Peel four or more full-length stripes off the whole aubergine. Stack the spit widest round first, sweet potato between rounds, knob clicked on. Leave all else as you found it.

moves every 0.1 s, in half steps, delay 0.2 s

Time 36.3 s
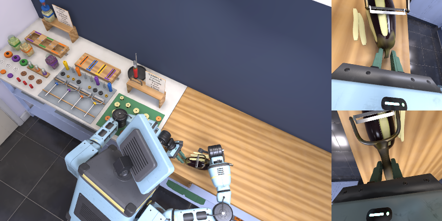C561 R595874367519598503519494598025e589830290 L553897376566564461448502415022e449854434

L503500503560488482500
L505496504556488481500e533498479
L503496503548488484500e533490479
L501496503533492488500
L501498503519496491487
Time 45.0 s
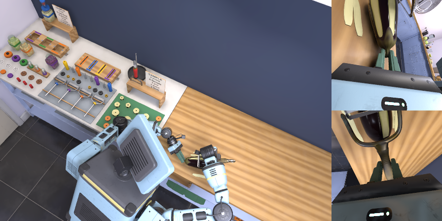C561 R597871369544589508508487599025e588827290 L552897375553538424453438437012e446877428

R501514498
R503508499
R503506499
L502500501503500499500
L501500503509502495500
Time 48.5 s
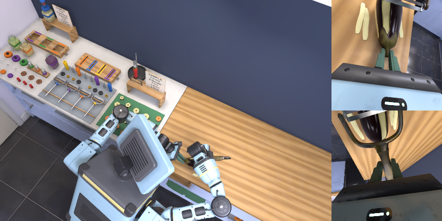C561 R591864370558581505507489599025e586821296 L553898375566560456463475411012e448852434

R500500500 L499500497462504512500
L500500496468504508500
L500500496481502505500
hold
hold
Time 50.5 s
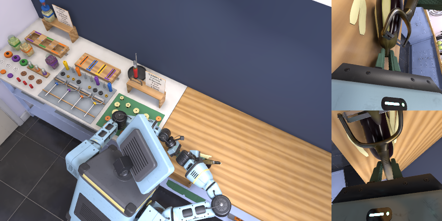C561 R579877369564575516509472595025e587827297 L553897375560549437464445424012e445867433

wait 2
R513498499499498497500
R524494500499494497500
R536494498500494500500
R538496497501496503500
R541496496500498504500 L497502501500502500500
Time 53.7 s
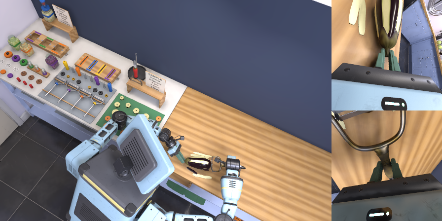C561 R621880366520594527513470594025e589835277 L552897375559549436464445424012e446867432

hold
hold
R497496501 L500500500500500500518
R497494503
R495490507500494500500 L497498503
R493484510498486499500 L494496508
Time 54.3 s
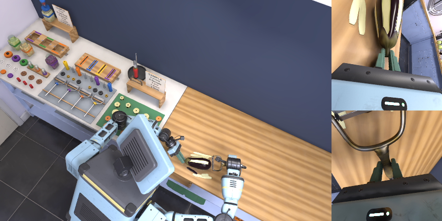C561 R621879366520594528513470594025e589834278 L552897375559549436464445425025e445867433

R488478517498474499500 L490492513
R482474521499462497500e499486513 L484486517502500501500
R477474527497450497500 L477478523504502500500
R472476534497444497500 L474472526509506499500
R467486540499442497500 L474462524516514498500
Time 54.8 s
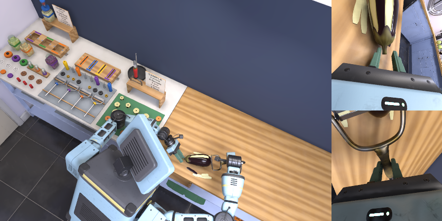C561 R618874370515594531489471595025e589832281 L550895378559550437464446424030e442865435

R467492542499442497500 L479450519525518493540
R464500543500444496500 L485444515531522489500
R463502545500442496500e496498544 L488442512534526486500
R464504543500442496500e495498546 L492446509533526484500
R465504541502442496500e494502543 L492452508532526481500
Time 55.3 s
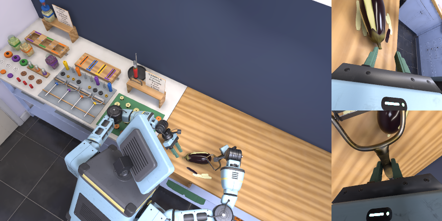C561 R609871382500594534440473575025e589832292 L544882384553559440449466421061e440853438

R465506541502442496500e493506547 L493460506528524480500
R464506543502442496500e489504550 L496470505521520481500
R464504543502442496500 L498478506513514486500
R465504541502442496500 L498486504508508491500
R465512540502442496500
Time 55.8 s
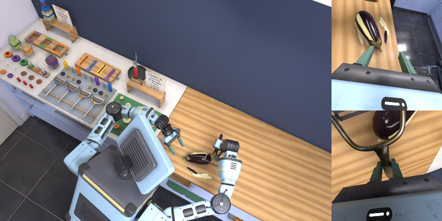C561 R600872394486594531408475532025e587833305 L542871386552564444429496430070e440848439

R468518539503442497500
R471528533503442497500
R475534528504442500500 L500500500
R480542522504442500500
R482548516503442497500e476520546 L500500500500502500500
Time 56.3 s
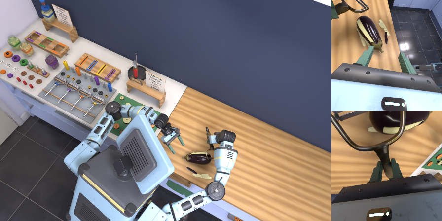C561 R590878405472594521406478472025e582837321 L542870386553564445428500431070e440847439

R487550510503442497500e475516544
R491550505504442500500
R494548504506442502500
R495540502504442502500
R495534502502448501500
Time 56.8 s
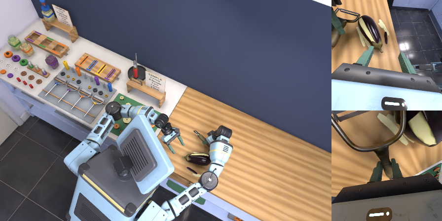C561 R587891408465593509431480430025e574843334 L542870386552564444427500432070e440848439

R496528500502456501500 L498500499
R497520501503468499500
R500514500503480499500
R501512498500490500500
R500512500
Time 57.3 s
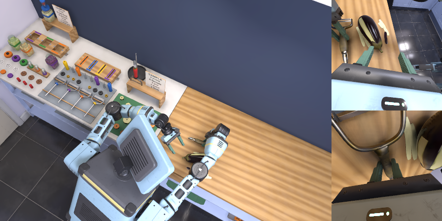C561 R586899408463593497464482408025e563847346 L542870386552564444427500432070e440848439

R500510500
R500508500
hold
hold
hold
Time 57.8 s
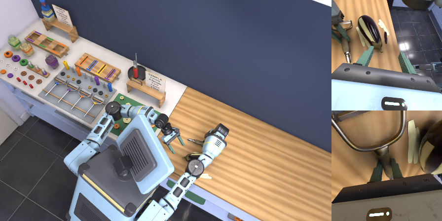C561 R586901408463593496467483407025e560848349 L542870386552564444427500432070e440848439

hold
R500500500
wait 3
R500502500500500500519
hold
R501502503
hold
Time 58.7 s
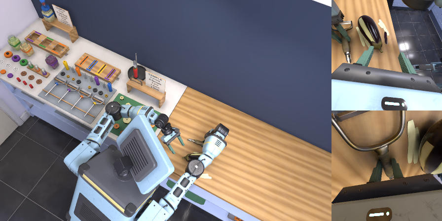C561 R586900408463593495467482407041e560847349 L542870386552564444427500432070e440848439

hold
R499498502
R500488500
R500464500
R499440497
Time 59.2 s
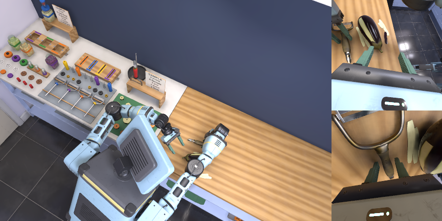C561 R586900408463593495467482407044e560847349 L542870386552564444427500432070e440848439

R492438492
R489448484
R487458479
R485458478
R481452474499502502500e533478453
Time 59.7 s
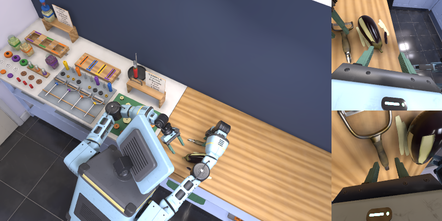C561 R584886406464593495467482407044e570841339 L542870386552564444427500432070e440848439

R476444470501504503500
R479454473
R486472481
R492488492
hold
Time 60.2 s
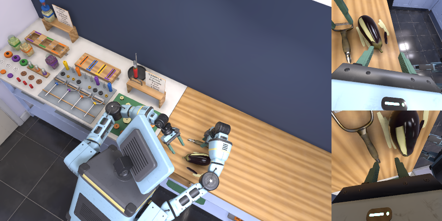C561 R579873398463593497465483408044e578836328 L542870386552564444427500432070e440848439

R500500500
hold
R500500500
R499490502e498512506 L500490500e502504496
R499470502501500498500e490520513 L500472500e503504493
R500456500e484510517 L500458500e505496489
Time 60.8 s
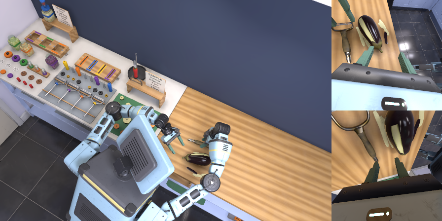C561 R578872398463593496465482408044e578837328 L542870386552564444427500432070e440848438

R498452499e483486514 L500452500503500499500e506488487
R498456499e485468509 L500456500e506486487
R500470500e488464503 L500468500500500500500e504490486
Re490476502 L500488500497500501500e502502486
R500502500499500502500 Le501508492
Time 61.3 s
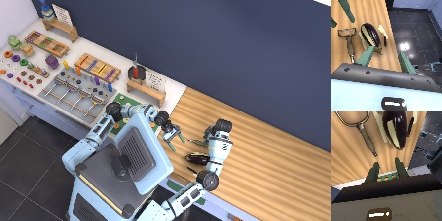C561 R578859398463593497465483408044e574832331 L542857386553564445427501432070e441845435

R500506500 L500506500
hold
hold
hold
B500501500
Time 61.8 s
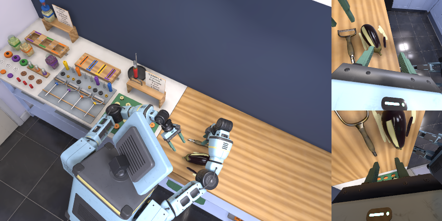C561 R579860398463593496465482408044e573832331 L542858386553564444427500432070e441847434

B500503499
B499506498
B499510497
B499513496
B499516495
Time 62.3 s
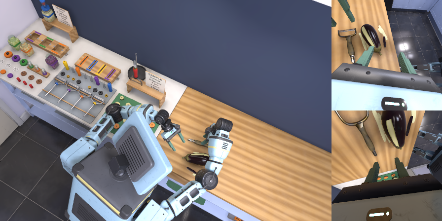C561 R578860399463593497465483408044e571832332 L541858386552564444427500432070e440846435

B498519495
B498521494
B498524493
B497526492
B497529491
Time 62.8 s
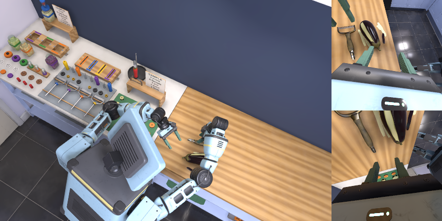C561 R571860401463593497463483409044e563832335 L534858390551564443425500434070e433846441

B497531491
B497533490
B497534490
B497535490
B497537489
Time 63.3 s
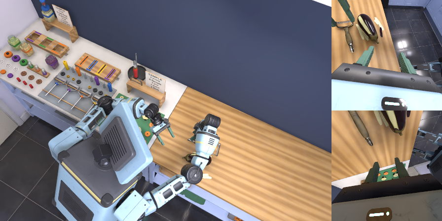C561 R560860406463593499460483410044e549832340 L522858396549564441423500436070e424846451

B497538489
R499500502 B497538489
B497539488
B496539488
B496539488
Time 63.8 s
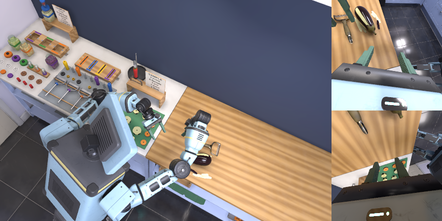C561 R546860413463593500456483412044e533832348 L509858404547564439420500439070e412846464

B497538489
B497538489
B497537489
B497536489
B497534490
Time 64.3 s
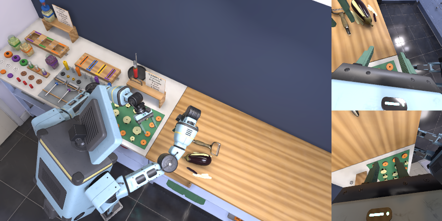C561 R533860420463593502452483414044e517832355 L495858413544564437418500443070e401846477

B497532491
L503500499 B497531491
B497529491
B498526492
B498524493
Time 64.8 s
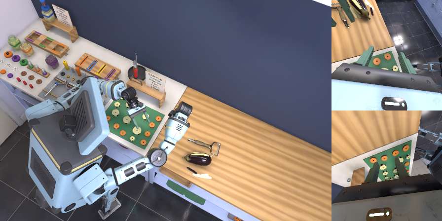C561 R522860427463593503449483416044e503832362 L484858421541564435416500446070e393846488

B498522494
B498519494
B498516495
B499513496
B499509497
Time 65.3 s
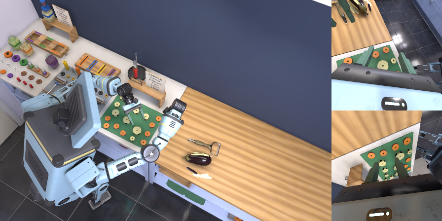C561 R515860431463593504447483417044e495832367 L476858427540564434414500448070e387846495

B499506498
hold
hold
hold
hold
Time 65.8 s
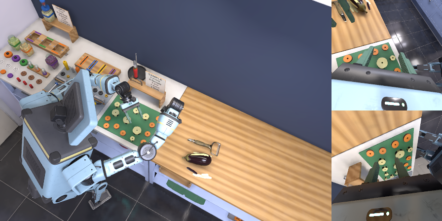C561 R512860433463593505446483418044e493832368 L474858428539564434414500449070e386846497

hold
hold
L500510500
L500522500
L497544501
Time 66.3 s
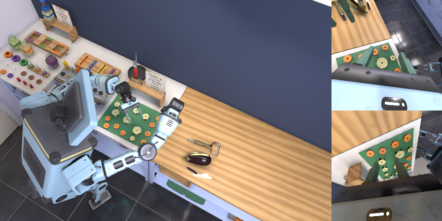C561 R512860432463593505446483418044e493832368 L474858428539564434414500449070e386847497

L497562503
L497580503
L497588503500498500500
L497584503
L497570503
